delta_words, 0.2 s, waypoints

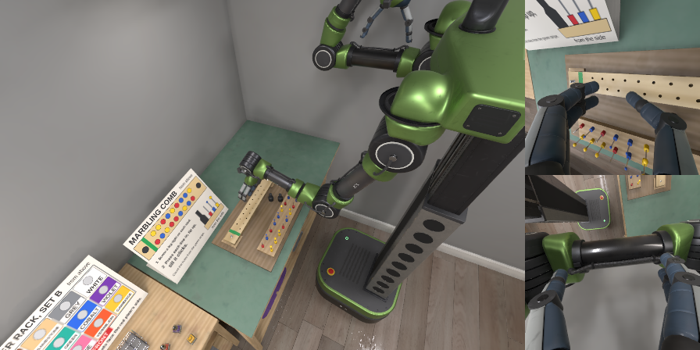R 389 373 916, 0 100 0, -83 0 55, 126, tips 0 -75 146, 12 74 147, -12 74 147. L -167 964 701, -38 89 -24, 48 41 78, 38, tips 0 28 146, 12 -27 147, -12 -27 147. Base. Camera 1898, -7 76 65, 100 9 0

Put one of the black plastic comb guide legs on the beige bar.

R right 0 tipaway 0 L right 114 down 26 away 59 tipaway 7 ccw 16 tipright 15t500501501i500500500m500500500 B500500500
